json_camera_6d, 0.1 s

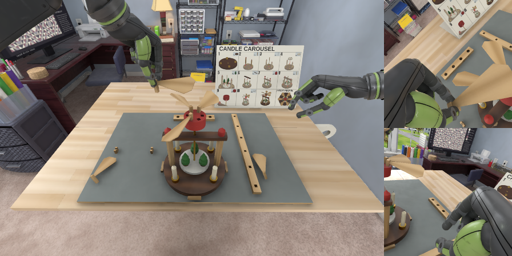R 285 -50 446, -55 63 54, -59 -76 29, 4, tips 15 33 124, 15 61 126, 7 43 74, -10 40 66, -22 39 59. L -88 -115 395, 11 84 53, -33 54 -78, 0, tips 15 -38 124, 16 -55 126, 7 -45 63, -10 -43 55, -22 -42 50. Base. Head 0 42. Camera 500, 0 -74 -67
{"right": {"position": [0.285, -0.050, 0.446], "rotation": [-0.591, 0.160, -0.791, -0.589, -0.756, 0.287], "gripper": 0.004, "thumb": [0.015, 0.033, 0.124], "index": [0.015, 0.061, 0.126], "middle": [0.007, 0.043, 0.074], "ring": [-0.010, 0.040, 0.066], "little": [-0.022, 0.039, 0.059]}, "left": {"position": [-0.088, -0.115, 0.395], "rotation": [0.937, 0.092, -0.337, -0.332, 0.537, -0.775], "gripper": 0.000, "thumb": [0.015, -0.038, 0.124], "index": [0.016, -0.055, 0.126], "middle": [0.007, -0.045, 0.063], "ring": [-0.010, -0.043, 0.055], "little": [-0.022, -0.042, 0.050]}, "base": [0.000, 0.000, 0.000], "head": [0.002, 0.730]}

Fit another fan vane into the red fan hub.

{"right": {"position": [0.285, -0.050, 0.445], "rotation": [-0.591, 0.160, -0.791, -0.589, -0.756, 0.287], "gripper": 0.005, "thumb": [0.015, 0.033, 0.124], "index": [0.015, 0.060, 0.126], "middle": [0.007, 0.043, 0.074], "ring": [-0.010, 0.040, 0.066], "little": [-0.022, 0.039, 0.060]}, "left": {"position": [-0.061, -0.107, 0.385], "rotation": [0.875, 0.199, -0.441, -0.475, 0.521, -0.709], "gripper": 0.000, "thumb": [0.018, -0.052, 0.119], "index": [0.018, -0.041, 0.120], "middle": [0.007, -0.045, 0.063], "ring": [-0.010, -0.044, 0.055], "little": [-0.021, -0.041, 0.051]}, "base": [0.000, 0.000, 0.000], "head": [0.002, 0.730]}
